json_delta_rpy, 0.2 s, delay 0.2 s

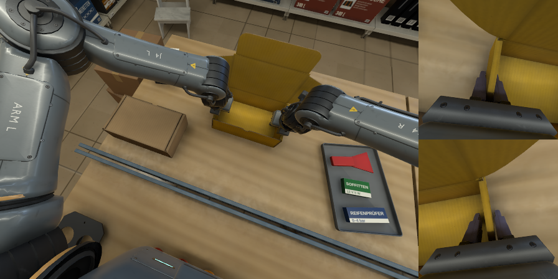R 580 -137 887, 40 0 -92, 2 -100 1, 30. L 573 103 895, 42 1 -91, 2 -100 0, 15. Base. Camera 213 19 1464, 34 12 -93, 34 -94 0

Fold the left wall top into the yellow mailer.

{"left": {"grip": 0.13}}
